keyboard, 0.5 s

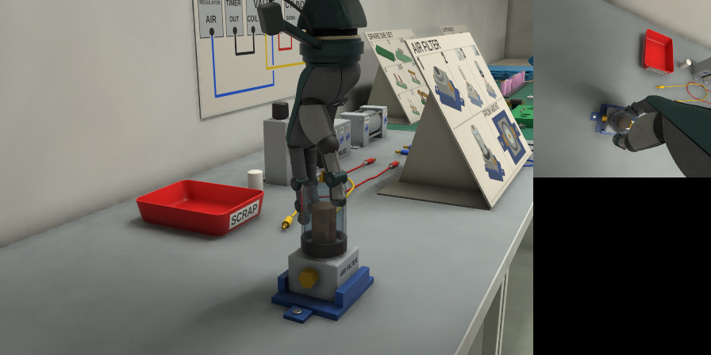R 65 173 539, 25 80 -54, -35 60 72, 56, tips 15 46 123, 22 116 120, 3 118 124. Camera 297, -1 27 96, 100 3 0

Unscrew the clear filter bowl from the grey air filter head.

> d13 w24 q61 x15
